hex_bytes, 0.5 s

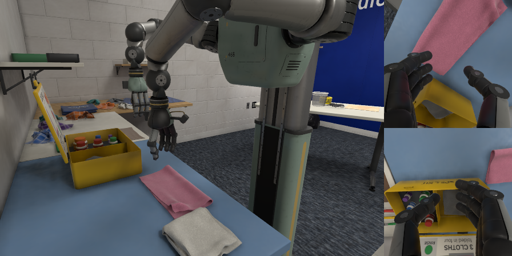R -230 193 914, 0 100 -1, 56 0 -83, 26, tips 0 -23 145, 23 21 147, 0 21 146, -23 21 147. L -101 276 680, 1 100 0, -37 0 -93, 54, tips 0 37 145, 23 -35 147, 0 -35 147, -23 -35 146. Base. Camera 412, 0 28 96, 100 -1 0

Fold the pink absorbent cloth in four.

82A7398137F7804905CC28008008008008008008008008008008008007486D589A7FD7FB3B3909800800800800800800800800800800800800800800800
